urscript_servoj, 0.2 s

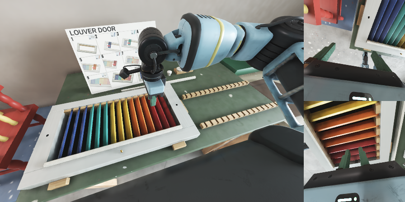R joints 132 30 -94 109 -80 88 -11, 460 -94 939, 1 0 -100, 100 0 1, 26. L joints 147 79 -88 131 113 -107 55, 341 351 1029, 0 0 -100, 0 -100 0, 110. Torso joints 361. Base. Camera 203 -21 1257, 61 -18 -77, -28 -96 0
servoj([2.3017, 0.5173, -1.6420, 1.9032, -1.4014, 1.5377, -0.1930]) # right
rq_move(195) # right
servoj([2.5652, 1.3850, -1.5396, 2.2853, 1.9684, -1.8738, 0.9648]) # left
rq_move(0) # left
set_torso([0.361])
set_base([0.000, 0.000, 0.0000])

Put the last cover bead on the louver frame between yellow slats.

servoj([2.2855, 0.5900, -1.6452, 1.7861, -1.4230, 1.5648, -0.3797]) # right
set_base([0.000, 0.000, -0.0001])
